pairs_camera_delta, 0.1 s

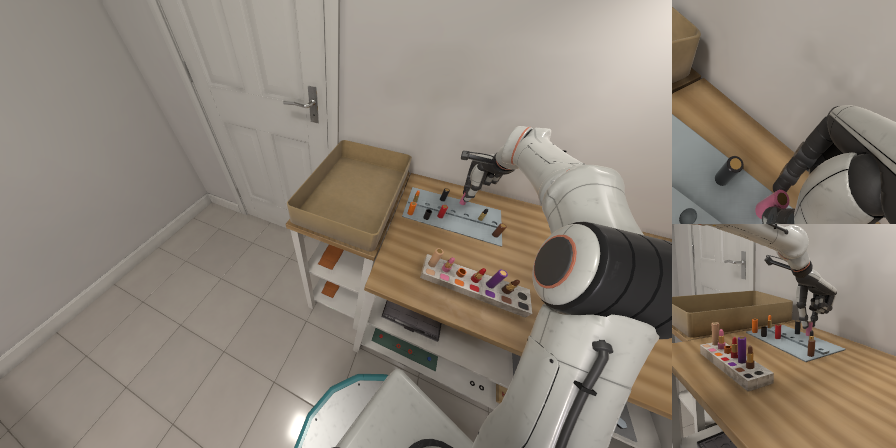R 474 -112 822, 0 66 75, 33 -71 62, 7, tips 21 44 177, 23 82 179, 9 64 91, -14 60 80, -31 59 73. Base. Camera 611, 0 -66 -75

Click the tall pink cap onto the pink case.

position x=-16 y=+16 z=-27 rotation rx=-0.1 ry=+0.0 rz=+0.0 grip=-7 thumb thumb_x=+1 thumb_y=+9 thumb_z=-2 index index_x=+1 index_y=-9 index_z=-3 middle middle_x=+0 middle_y=+0 middle_z=+0 ring ring_x=+0 ring_y=+0 ring_z=+0 little little_x=+1 little_y=+0 little_z=+0 | base forward=+0 left=+0 turn_left=+0.0
